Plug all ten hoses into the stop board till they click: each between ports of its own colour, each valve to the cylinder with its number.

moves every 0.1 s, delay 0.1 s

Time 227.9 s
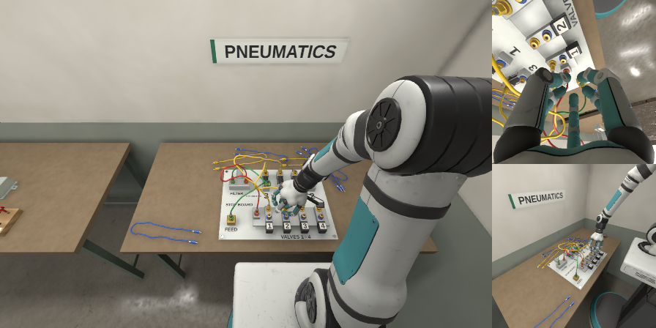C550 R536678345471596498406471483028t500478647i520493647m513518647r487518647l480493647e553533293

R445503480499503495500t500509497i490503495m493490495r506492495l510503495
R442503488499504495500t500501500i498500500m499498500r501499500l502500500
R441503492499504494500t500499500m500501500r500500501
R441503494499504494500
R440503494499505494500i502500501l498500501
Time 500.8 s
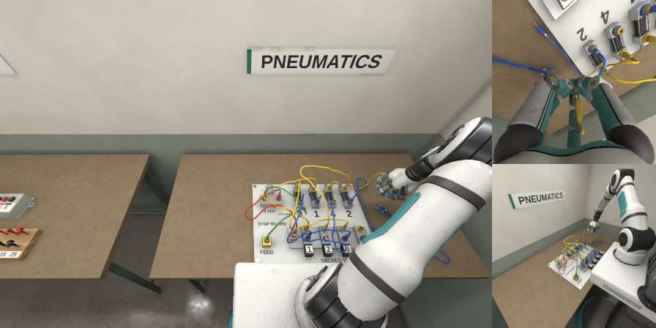C550 R649684366485598514492485599010t500492644i509498645m510511645r490514645l490497646e600558306

R477508462508470496500
R476510461508470496500
R475516462507474496500
R475521465506480496500
R480523474503489498500
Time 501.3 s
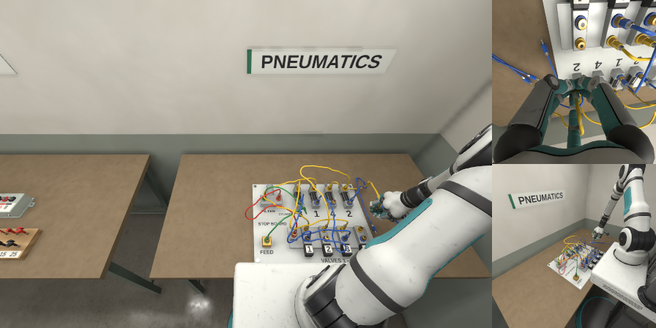C550 R636692346484597520443474578010t500492644i509498645m510511645r490514645l490497646e597550297

R485523483
R489518490500499500500
R493511493
R497504496
hold
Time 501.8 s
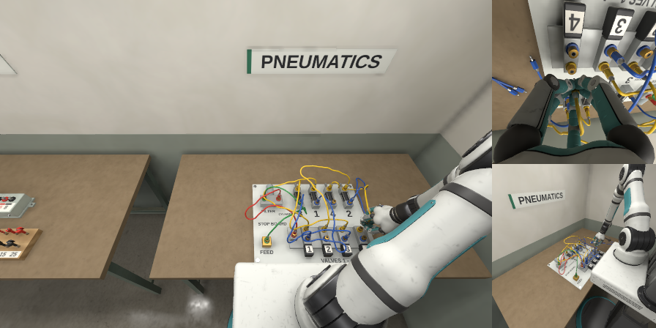C550 R630701338483596521437474573010t500492644i509498645m510511645r490514645l490497646e600552297

hold
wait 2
R499499499501500500500
R499499499500500499500t500511493i480506486m487485487r512483487l521507485
R499502499498500496500t500517488i472508477m482478479r517476479l530509476
R499505500496500494500t500518487i471509475m481477477r518475477l531510474
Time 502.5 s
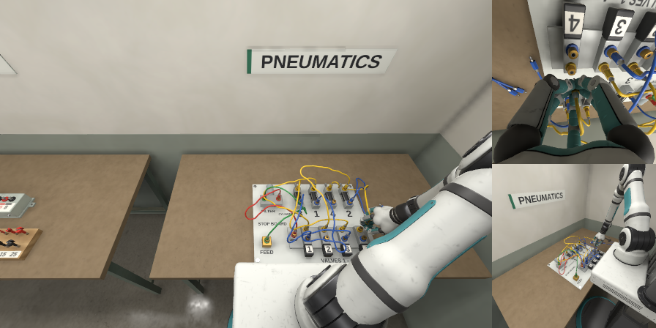C550 R630701338484597521437474573010t500492643i509498645m510510645r490514645l490497646e600552297

R498506500497500495500i470508475
R499507500499500498500
R500507499
R500506499
R499504499
